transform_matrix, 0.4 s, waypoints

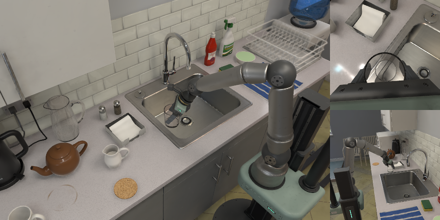R 249 -458 1010, 33 -38 -87, -76 -65 0, 79. Base. Camera 896 313 1983, -46 -57 -68, -78 62 1
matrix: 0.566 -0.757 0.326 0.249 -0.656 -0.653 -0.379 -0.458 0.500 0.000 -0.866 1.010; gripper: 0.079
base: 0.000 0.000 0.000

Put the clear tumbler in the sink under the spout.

matrix: 0.425 -0.871 0.247 0.117 -0.754 -0.492 -0.436 -0.531 0.501 -0.001 -0.866 0.981; gripper: 0.069
